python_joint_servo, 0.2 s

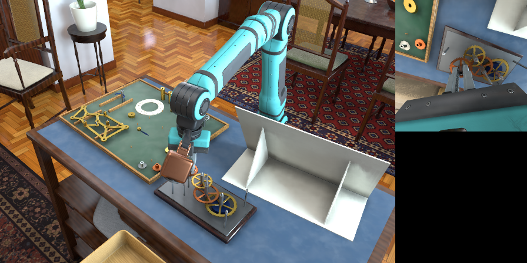R joints -2 14 86 0 80 -25, 797 29 113, 0 0 -100, -46 89 0, 11. Base. Camera 1415 454 820, -66 -43 -61, -56 83 3
arm.servo_j([-0.038, 0.239, 1.499, 0.004, 1.398, -0.439])
arm.gripper.move(0.011)
base.move(0.000, 0.000, 0.000)

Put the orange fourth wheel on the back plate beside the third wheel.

arm.servo_j([-0.039, 0.242, 1.508, 0.003, 1.386, -0.438])
arm.gripper.move(0.000)
